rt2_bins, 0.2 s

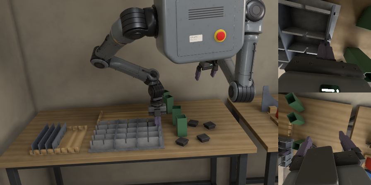R 407 -209 252, 43 4 -90, 15 -99 2, 94. L 267 124 47, 0 0 -100, -19 -98 0, 5. Base. Camera -1050 414 742, 93 -14 -34, -18 -98 -8

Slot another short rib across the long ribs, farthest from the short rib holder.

0 128 128 128 128 128 128 0 128 128 127 128 127 128 191 128 128 128
